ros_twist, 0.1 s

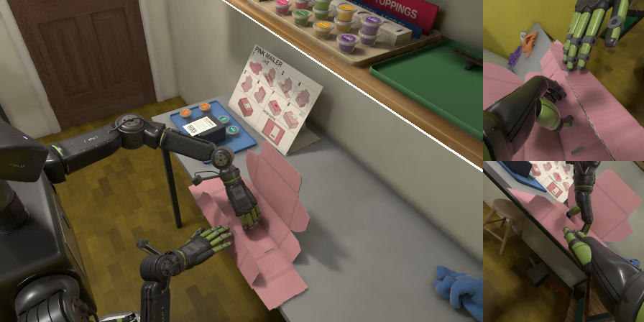R 399 -41 805, 30 10 -95, 90 29 31, 30, tips 55 104 74, 27 143 97, 5 154 101, -18 146 95, -40 123 85. L 563 13 818, 13 -2 -99, 6 100 -1, 43, tips 15 -18 124, 20 -76 125, 4 -77 125, -13 -77 122, -28 -79 109. Base. Camera 188 -631 1775, 37 63 -68, 87 -50 0

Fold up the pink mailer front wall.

right_twist: {linear: {x: 0.032, y: -0.003, z: 0.027}, angular: {x: -0.21, y: 0.64, z: 0.00}}
right_gripper: {position: 0.032}
right_thumb: {thumb_x: 0.000, thumb_y: 0.000, thumb_z: 0.000}
right_index: {index_x: 0.000, index_y: 0.000, index_z: 0.000}
right_middle: {middle_x: -0.002, middle_y: 0.011, middle_z: -0.024}
right_ring: {ring_x: 0.000, ring_y: 0.000, ring_z: 0.000}
right_little: {little_x: 0.000, little_y: 0.000, little_z: 0.000}
left_twist: {linear: {x: 0.000, y: 0.000, z: 0.000}, angular: {x: 0.00, y: 0.00, z: 0.00}}
left_gripper: {position: 0.046}
left_thumb: {thumb_x: 0.000, thumb_y: 0.000, thumb_z: 0.000}
left_index: {index_x: 0.011, index_y: -0.004, index_z: 0.010}
left_middle: {middle_x: 0.000, middle_y: 0.000, middle_z: 0.000}
left_ring: {ring_x: 0.000, ring_y: 0.000, ring_z: 0.000}
left_little: {little_x: 0.000, little_y: 0.000, little_z: 0.000}
cmd_vel: {linear: {x: 0.000, y: 0.000}, angular: {z: 0.00}}
